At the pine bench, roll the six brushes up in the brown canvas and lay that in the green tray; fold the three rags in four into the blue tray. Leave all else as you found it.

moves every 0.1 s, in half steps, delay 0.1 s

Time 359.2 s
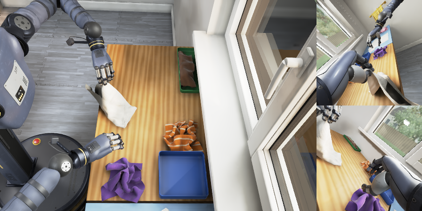C553 R466739379537587533566451557043t515518624i521576625m504576625r487577622l472578609e389704282 L451730449515589458471545584000t512453621i522449625m505444626r488456620l472451610e390701553

hold
hold
hold
hold
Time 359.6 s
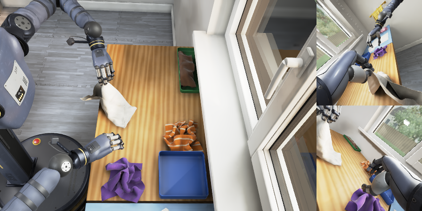C553 R466739379537587532566451557043t515518624i521576625m504576625r487577622l472578609e389704282 L451730450515589457470545584000t512452621i522449625m505444626r488456620l472451610e389701553

hold
hold
hold
hold
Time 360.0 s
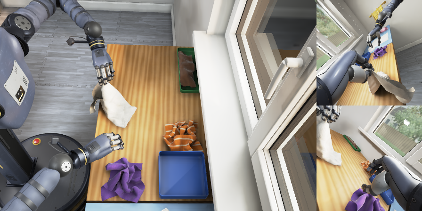C553 R466739379537587533566451557043t515518624i521576625m504576625r487577622l472578609e389704282 L451730450515589458471545584000t512452621i522449625m505444626r488456620l472451610e389701553

hold
hold
hold
hold
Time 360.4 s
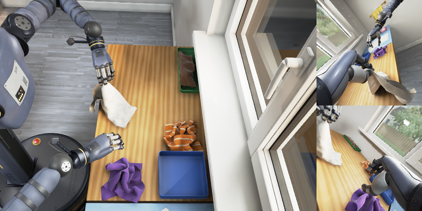C553 R466739379537587533566451557043t515518624i521576625m504576625r487577622l472578609e389704282 L451730450515589458471545584000t512453621i522449625m505444626r488456620l472451610e389701553

hold
hold
hold
hold
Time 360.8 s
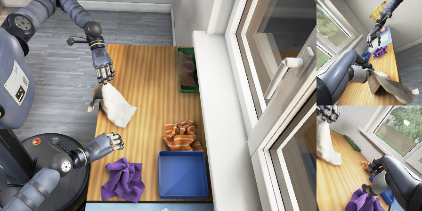C553 R466739379537587533566451557043t515518624i521576625m504576625r487577622l472578609e389704282 L451730450515589458471545584000t512453621i522449625m505444626r488456620l472451610e389701553

hold
hold
hold
hold
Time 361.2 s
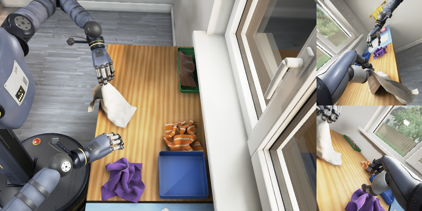C553 R466739379537587533566451557043t515518624i521576625m504576625r487577622l472578609e389704282 L451730450515589458471545584000t512453621i522449625m505444626r488456620l472451610e389701553

hold
hold
hold
hold
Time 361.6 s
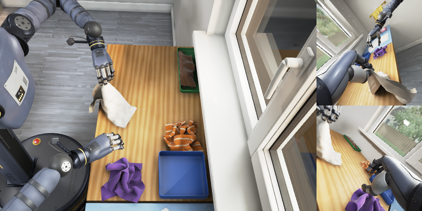C553 R466739379537587533566451557043t515518624i521576625m504576625r487577622l472578609e389704282 L451730450515589458471545584000t512453621i522449625m505444626r488456620l472451610e389701553

hold
hold
hold
R492502505502498498500
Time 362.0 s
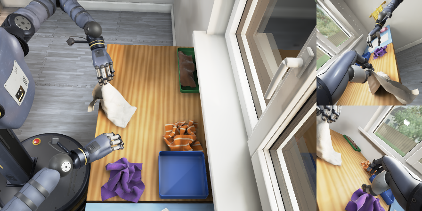C553 R466739379537587533566451557043t515518624i521576625m504576625r487577622l472578609e389704282 L451730450515589458471545584000t512453621i522449625m505444626r488456620l472451610e389701553

R485506510504496496500
R473510515503494494500 L498500500
R462514518505490493500
R454516523507488493500
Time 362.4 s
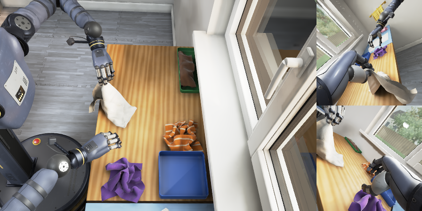C553 R463740381539585535563448558043t515518624i521576625m504576625r487577622l472578609e387705282 L451731450515589458470545584000t512453621i522449625m505444626r488456620l472451610e389701553

R452518525509488491500
R451518528509488491500
R451518528509488493500
R455520527507492493500
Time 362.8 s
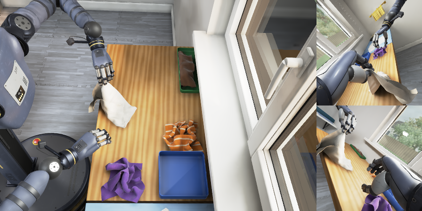C553 R453744387540580544554440559043t515518624i521576625m504576625r487577622l472578609e382708282 L451731450515589458471545584000t512453621i522449625m505444626r488456620l472451610e389701553

R457524529507494491500
R457526531505496491500
R459528531503498494500
R461530532503500494500
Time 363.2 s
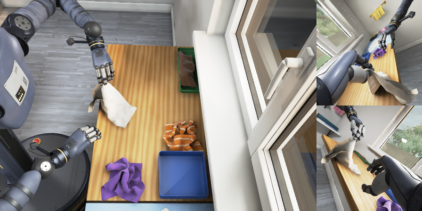C553 R443749394543575550547434559043t515518624i521576625m504576625r487577622l472578609e374719285 L451731450515589458470545584000t512453621i522449625m505444626r488456620l472451610e389701553

R464532534501502494500
R463530532501502494500
R461530532504500496500
R462530534504500496500
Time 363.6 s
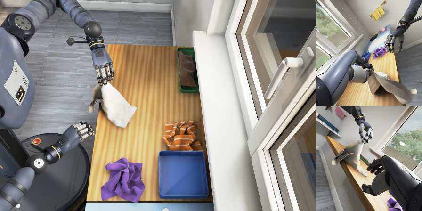C553 R435755401547572551544431557043t515518624i521576625m504576625r487577622l472578609e364732292 L451731450515589458470545584000t512453621i522449625m505444626r488456620l472451610e389701553

R466528536501502494500
R472528539501502494500e462542542
R481526542502502496500e475540543
R487522546502504498500e481542548
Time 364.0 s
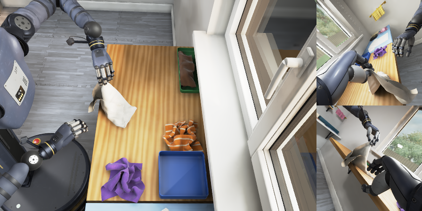C553 R427762409551569552542428555043t515518624i521576625m504576625r487577622l472578609e353742302 L451731450515589458471545584000t512453621i522449625m505444626r488456620l472451610e389701553

R491520547500504498500e485542550
R493520549500502498500
R495520549500502498500
R495522549500504498500
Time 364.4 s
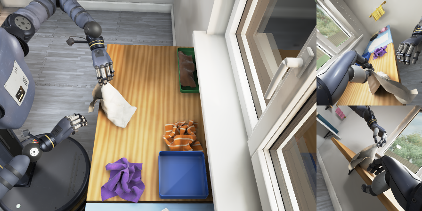C553 R425766420553568551542427554043t515518624i521576625m504576625r487577622l472578609e349751313 L451731450515589458471545584000t512453621i522449625m505444626r488456620l472451610e389701553

R493520549500504498500
R491518547502504498500
R495516543
R497514530500502498500
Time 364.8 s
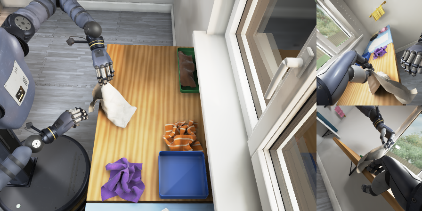C553 R424771430556566549542426552043t515518624i521576625m504576625r487577622l472578609e344758326 L451730450515589458471545584000t512453621i522449625m505444626r488456620l472451610e389701553

R498508518
R499504508
hold
hold
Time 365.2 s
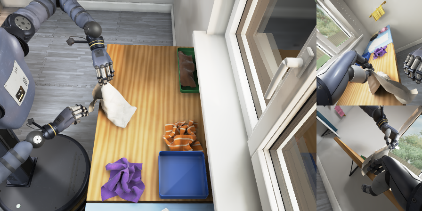C553 R424773435557566548542426552043t515518624i521576625m504576625r487577622l472578609e342759333 L451730450515589458471545584000t512453621i522449625m505444626r488456620l472451610e389701553

R504502504502500500500t500501500r500499500l501500500
R511504509504498498500r500498500l501498500
R516506514506498495500t500506500i500497500m500498500
R520508518508498495500t500503500m500497500r500497500l500498500
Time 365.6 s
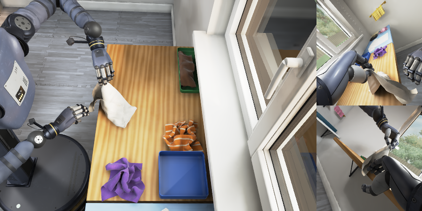C553 R425773436557565550541425551043t515518624i521576625m504576625r487576622l473578609e342760334 L451731450515589458471545584000t512453621i522449625m505444626r488456620l472451610e389701553

R518508518508496495500t500507499i500496500l500498500
R518506518506496495500t501515497i500492499m500495499r500497500l500497500
R516504516t500501500i500499500m500499500l500497500
R514502517502500500500t500506499i500496499m500497499r500497500l500497500
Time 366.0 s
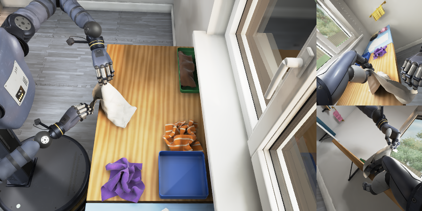C553 R429775440559560554537421548030t516527623i521571625m504572625r487573622l473575609e342762341 L451731450515589458471545584000t512453621i522449625m505444626r488456620l472451610e389701553

R512502515t499494502i500500501m500498501
R510502515t500501500i500498500m500499500r500498500l500498500
R509500513t499496501i500500501m500498500
R507500509m500499500r500499500
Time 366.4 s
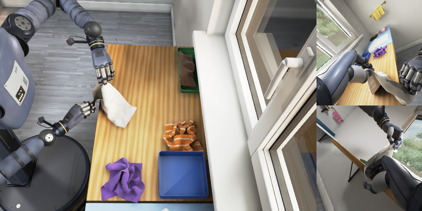C553 R432775444559560555537420548027t515527624i521568625m504570625r487570622l473572609e345764344 L451731450515589458471545584000t512453621i522449625m505444626r488456620l472451610e389701553

hold
hold
R500500500t500503500i500495500m500496500r500495500l500496500
Rt500504500i500494500m500495500l500495500
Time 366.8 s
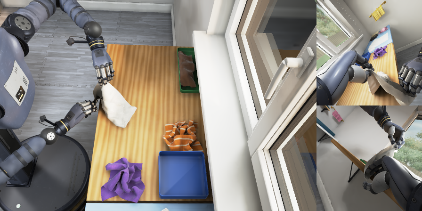C553 R433775445559560555537420548028t515525624i521568626m504569625r487569622l473571609e346765345 L451731450515589458471545584000t512453621i522449625m505444626r488456620l472451610e389701553

Rt500504500i500493499m500495500r500494500l500495500
Rt500504500i500493499m500495500r500494500l500495500
Rt500504500i500494500m500495500r500494500l500495500
Rm500495500r500494500l500494500
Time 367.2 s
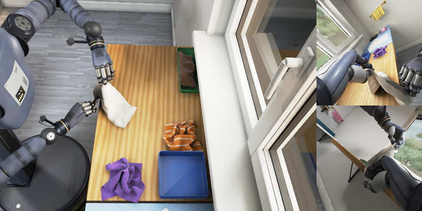C553 R433775445559560555537420548016t515530624i521559625m504562625r487561622l472565609e346765345 L451731450515589458471545584000t512453621i522449625m505444626r488456620l472451610e389701553

Rt500504500i500496500m500495500r500494500l500494500
Rt500504500i500494500m500495500r500494500l500494500
Rt500504500m500495500r500494500l500494500
Rt500504500i500494500m500495500r500494500l500494500
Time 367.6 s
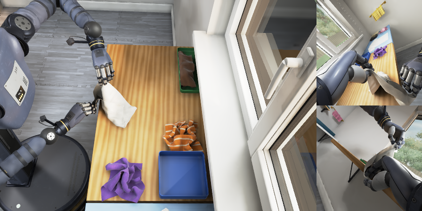C553 R433775445559560555537420548005t515535624i521554626m504556625r487554622l472557609e346765345 L451731450515589458471545584000t512453621i522449625m505444626r488456620l472451610e389701553

Rt500504500i500494499m500495500r500494500l500494500
Rt500504500i500495499m500495500l501495500
Rt500505500m500495500
Rt500506500m500496500
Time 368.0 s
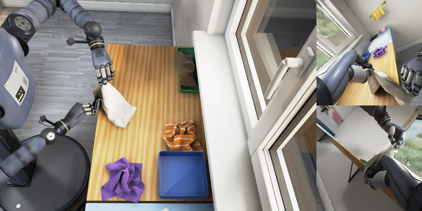C553 R433775445559560555537420548000t515538625i521549625m504550626r487547622l472550610e346765345 L451731450515589458471545584000t512453621i522449625m505444626r488456620l472451610e389701553

Rt500507499
Rt500508499
Rt501510497i499495498m500497498
Rt503523490i498487495m501493496
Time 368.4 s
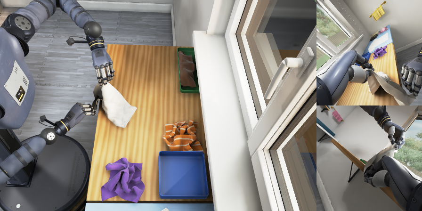C553 R433775445559560555537420548000t514541626i521550626m504548626r487547622l473549610e346765345 L451731450515589458471545584000t512453621i522449625m505444626r488456620l472451610e389701553

Rt505536480i497479490m501489493
Rt506538477i498477488m501488493
Ri498476488
Rt506535479
hold
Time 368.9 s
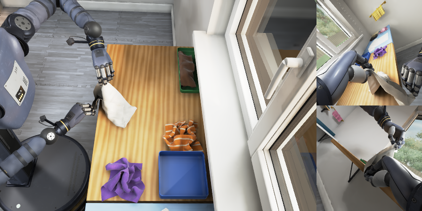C553 R433775445559560555537420548000t514546623i522551626m505547625r487547622l473549610e346765345 L451731450515589458471545584000t512453621i522449625m505444626r488456620l472451610e389701553

hold
R498498496
R497498490t506533480
R492498483498498502500t504524487i498484493m500493496r500503500l499502500 L500500502498500498500
R490496479498496504500t502508496i499494497m500500498r500505500l499505500 L503502506
R489494475498496504500t501488501i500509499m499512500r500512500l499512501 L504508514498498498500
